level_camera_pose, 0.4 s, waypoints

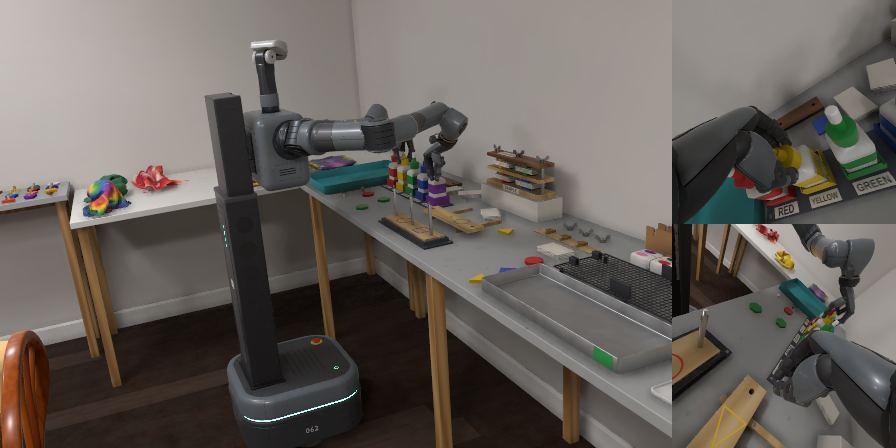R 292 531 2179, 0 100 0, -46 1 89, 3, tips 17 37 123, 24 54 124, 6 60 125, -13 42 57. L 223 539 2555, 0 100 0, -87 0 -50, 28, tips 17 -22 123, 25 -68 125, 6 -67 124, -14 -43 57. Base. Camera 669, -3 29 96, 100 10 0
R573633795500600500454501589003t500500500i500500500m500500500r500500500 L556635889500600500413500450028t500500500i500500500m500500500r500500500 B500500500

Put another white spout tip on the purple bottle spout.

R578619817500600500447500585000t501509497i500497499m500494498r500501499 L556635889500600500413500450014t501488498i499507498m500504499
